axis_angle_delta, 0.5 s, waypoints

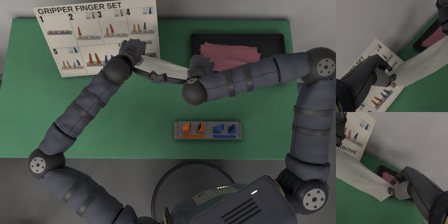R 519 -74 194, 13 -7 -99, 84 -53 15, 0, tips 15 41 123, 16 57 124, 7 45 64, -10 42 57, -22 41 52. L 621 90 193, 13 -7 -99, -83 53 -15, 0, tips 16 -45 123, 16 -60 125, 6 -45 64, -10 -42 57, -22 -42 52. Base. Camera 202 119 1040, 24 -7 -97, -29 -96 0

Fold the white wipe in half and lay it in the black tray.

right position: 1.4 -11.0 0.0; rotation: -0.26 -0.53 0.81 17.1; thumb: 0.0 0.4 -0.1; index: 0.0 -0.4 -0.1; middle: 0.0 -0.1 0.0; ring: 0.0 0.0 0.0; little: 0.0 0.0 0.0
left position: -2.9 -8.8 0.1; rotation: -0.28 -0.50 0.82 17.4; thumb: -0.1 -0.3 -0.1; index: 0.0 0.4 -0.1; middle: 0.0 0.0 0.0; ring: 0.0 0.0 0.0; little: 0.1 0.0 -0.1
